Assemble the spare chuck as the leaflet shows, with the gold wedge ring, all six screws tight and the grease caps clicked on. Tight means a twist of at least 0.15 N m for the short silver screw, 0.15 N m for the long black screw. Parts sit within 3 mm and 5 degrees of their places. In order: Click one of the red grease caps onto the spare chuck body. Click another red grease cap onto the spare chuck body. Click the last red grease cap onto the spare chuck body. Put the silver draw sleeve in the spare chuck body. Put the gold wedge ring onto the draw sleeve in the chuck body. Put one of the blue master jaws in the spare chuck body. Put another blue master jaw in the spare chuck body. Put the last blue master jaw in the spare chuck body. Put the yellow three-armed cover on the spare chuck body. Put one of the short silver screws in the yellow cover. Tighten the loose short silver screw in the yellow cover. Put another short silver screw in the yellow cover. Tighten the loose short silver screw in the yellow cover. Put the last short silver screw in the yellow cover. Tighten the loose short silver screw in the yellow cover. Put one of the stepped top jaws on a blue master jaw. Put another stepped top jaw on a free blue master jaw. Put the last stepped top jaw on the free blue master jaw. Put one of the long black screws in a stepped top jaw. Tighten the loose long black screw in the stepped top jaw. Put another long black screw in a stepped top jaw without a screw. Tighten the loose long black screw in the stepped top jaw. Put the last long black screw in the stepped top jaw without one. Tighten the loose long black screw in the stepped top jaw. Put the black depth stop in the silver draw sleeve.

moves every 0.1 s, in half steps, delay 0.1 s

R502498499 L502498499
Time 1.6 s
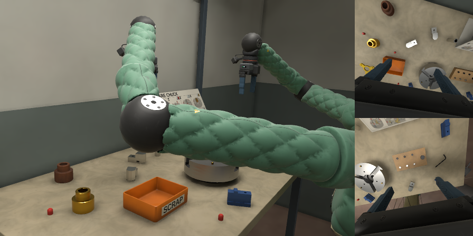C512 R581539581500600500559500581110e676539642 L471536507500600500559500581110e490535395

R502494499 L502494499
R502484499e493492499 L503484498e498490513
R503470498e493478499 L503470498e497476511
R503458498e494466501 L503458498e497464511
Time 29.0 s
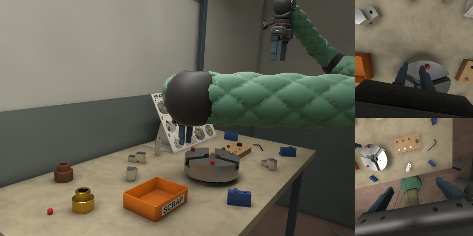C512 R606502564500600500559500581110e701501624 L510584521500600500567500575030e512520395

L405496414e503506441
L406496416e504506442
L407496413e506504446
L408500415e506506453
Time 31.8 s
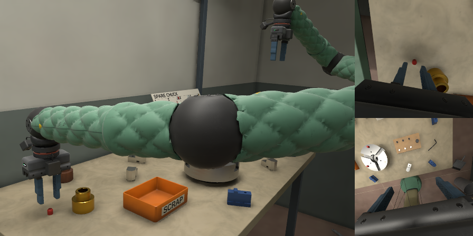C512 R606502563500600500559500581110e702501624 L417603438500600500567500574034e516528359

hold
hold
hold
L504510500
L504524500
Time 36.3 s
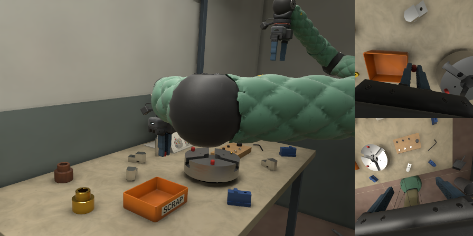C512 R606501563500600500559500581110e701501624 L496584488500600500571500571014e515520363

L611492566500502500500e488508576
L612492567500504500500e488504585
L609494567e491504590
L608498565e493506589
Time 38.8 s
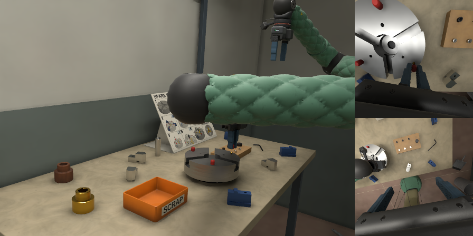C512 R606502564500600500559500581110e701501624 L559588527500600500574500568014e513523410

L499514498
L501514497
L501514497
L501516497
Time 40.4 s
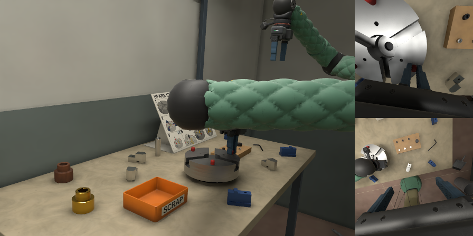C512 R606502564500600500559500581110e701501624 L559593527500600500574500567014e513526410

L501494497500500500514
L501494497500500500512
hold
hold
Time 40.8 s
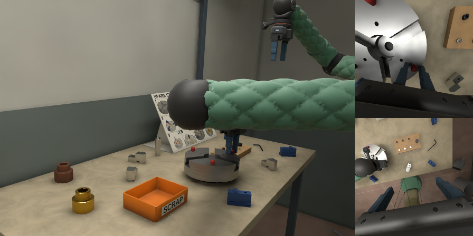C512 R606502564500600500559500581110e701501624 L559593527500600500574500567028e513526410

L501498497
hold
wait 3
L501482497
L499464498500500500504
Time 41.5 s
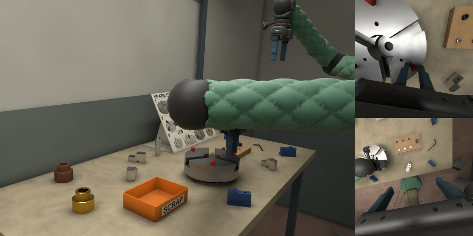C512 R606502564500600500559500581110e701501624 L559593527500600500574500567026e513526410

L487456505
L468458516e500482509
L436462534502502499500e501482518
L410472549500504500503e503486526
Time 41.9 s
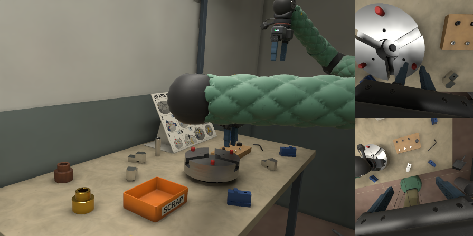C512 R606502564500600500559500581110e702501624 L555585529500600500574500567030e513522410

L398482556
L393480559501502502503
L392490557e509502548
Re491510500 L394490556503502501503e511502556
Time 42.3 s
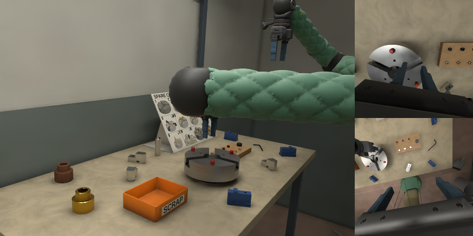C512 R606502564500600500559500581110e701501624 L534581541501600499576500565036e514520416

L390492558503504501500e514504561
L392496557501504502503
L391500560
L393502559501502502503
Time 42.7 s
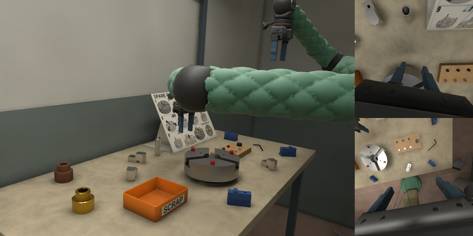C512 R606502564500600500559500581110e701501624 L510580554501600500577499563042e516519427

L398510556e534516596
L409518547502502503500e536514592
L439522530
L467524514
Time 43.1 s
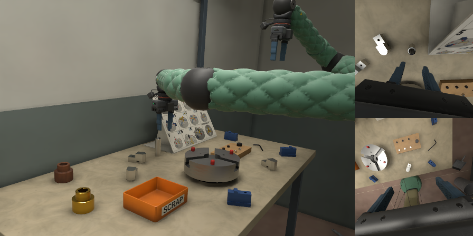C512 R606502564500600500559500581110e701501624 L488582567501600500578499562045e522520443

L488514502
L499504498501502502500
L501498497
hold
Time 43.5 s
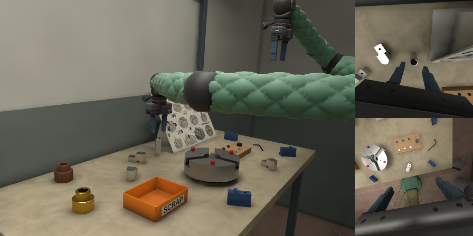C512 R606502564500600500559500581110e701501624 L484586569500600500579500562045e523522447

L501500497
L502514499
L499528498
L499542498
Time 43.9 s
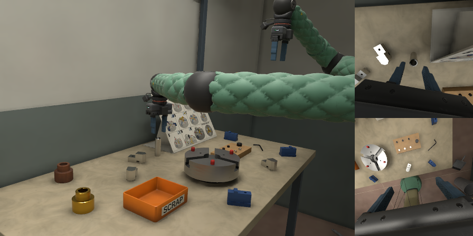C512 R606502564500600500559500581110e701501624 L484587569500600500579500562045e523523447

L501548497
L502538496
L501518497
L501504497
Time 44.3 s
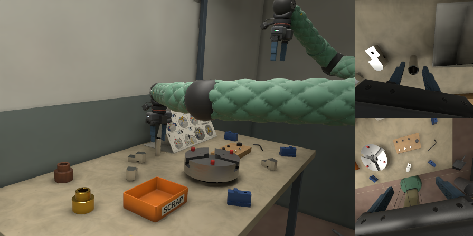C512 R606502564500600500559500581110e701501624 L484596569500600500579500562045e524529448

hold
L501498495498498501460
L500498496498498501460
L501496497500500500460
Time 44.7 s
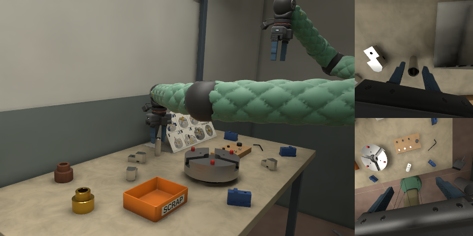C512 R606502564500600500559500581110e701501624 L484598569500600500578500562045e524529448

L501496497502500499470
hold
hold
L501494497
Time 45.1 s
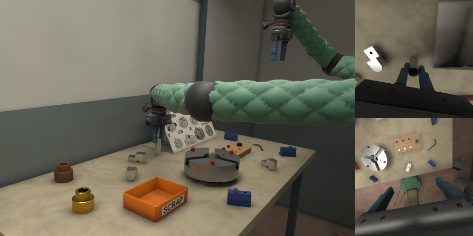C512 R606502564500600500559500581110e701501624 L484598569500600500578500562025e524529448

L501486497e512498525
L502472496
L502452496
L501440497
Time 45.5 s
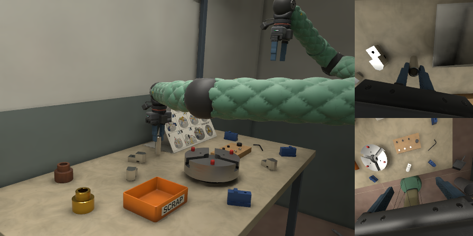C512 R606502564500600500559500581110e701501624 L484595569500600500578500562025e524527448

L501446497
L502464496
L501480497
hold
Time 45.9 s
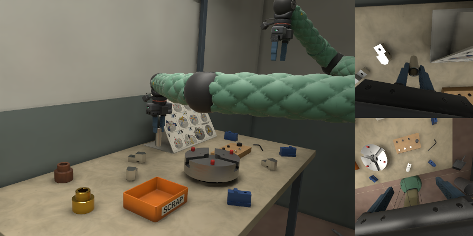C512 R606502564500600500559500581110e701501624 L484586569500600500578500562025e523523447

L501496497
hold
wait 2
L502494496
L501494495
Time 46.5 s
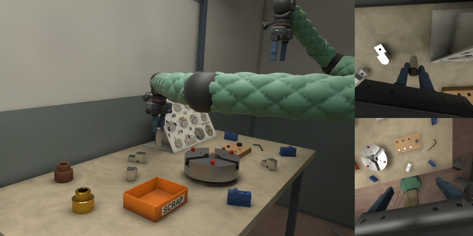C512 R606502564500600500559500581110e701501624 L484586569500600500578500562025e523523448

hold
hold
hold
L504480495
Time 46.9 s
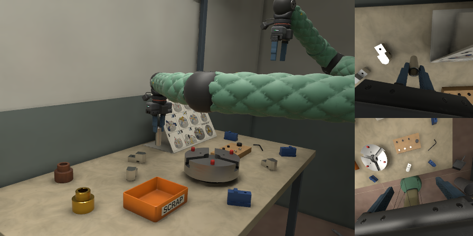C512 R606502564500600500559500581110e701501624 L484585569500600500578500562025e523523447

L508462491e506488515
L528442473e493474488
L548434452
L565440433500500500500
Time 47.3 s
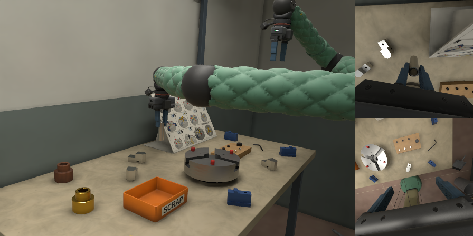C512 R606502564500600500559500581110e701501624 L488577565500600500578500562025e522518443

L579454421
L586470417499498498500e479494431
L590480416e483494429
L592488415499498498500e485502430
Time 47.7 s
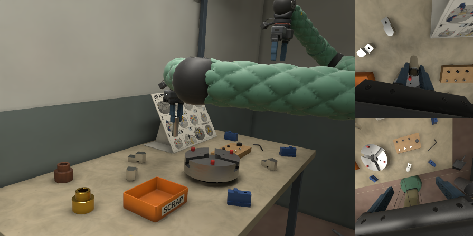C512 R606501564500600500559500581110e701501624 L505569549499600500578501563025e516514424

L589494415e488508435
L589496415e491506440
Re493502499 L590502412e493510439
L582508419499498498500e494516446
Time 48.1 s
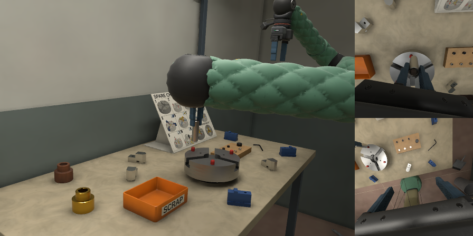C512 R606502564500600500559500581110e701502624 L524568532499600500577501563025e513513407

L576514427e497516458
L553524451e499518478
L529526474
L510516490
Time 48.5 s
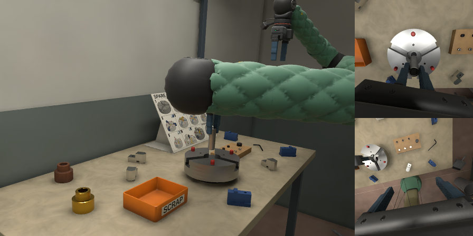C512 R606502563500600500559500581110e701501624 L538572519499600500577501564025e512514396

hold
hold
hold
L502512496
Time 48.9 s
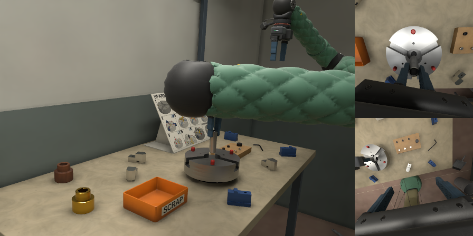C512 R606502564500600500559500581110e701501624 L538574518500600500577500564025e512516395

L502530496
L502544496
L501548497502498499500
L501544497
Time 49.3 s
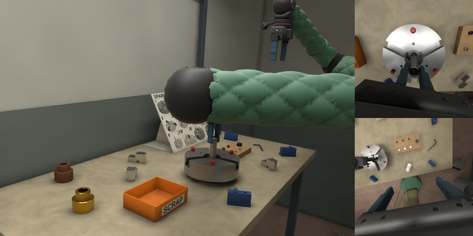C512 R606502564500600500559500581110e701501624 L539582518500600500577500564025e512519395

L500534496
L502526496e500514509
L502524496
L501518497
